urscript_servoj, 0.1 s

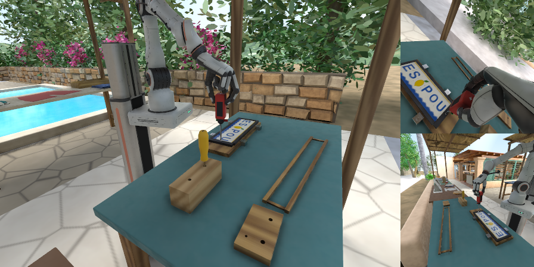R joints 40 -12 131 28 46 -79, 457 -190 225, 0 2 -100, 100 2 0, 36, tips 25 37 176, 33 95 178, 8 94 177, -14 61 79, -31 59 72. Torso joints 521. Base. Camera 638 -987 419, -30 87 -39, 95 32 -4
servoj([0.6931, -0.2180, 2.2802, 0.4832, 0.8047, -1.3796])
rq_move(188)
set_thumb([0.025, 0.037, 0.176])
set_index([0.033, 0.095, 0.178])
set_middle([0.008, 0.094, 0.177])
set_ring([-0.014, 0.061, 0.079])
set_little([-0.031, 0.059, 0.072])
set_torso([0.521])
set_base([0.000, 0.000, 0.0000])

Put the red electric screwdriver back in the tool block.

servoj([0.7002, -0.2113, 2.2599, 0.4742, 0.8436, -1.4207])
rq_move(216)
set_thumb([0.036, 0.068, 0.166])
set_index([0.031, 0.080, 0.173])
set_middle([0.007, 0.082, 0.172])
set_ring([-0.014, 0.062, 0.079])
set_little([-0.030, 0.059, 0.073])
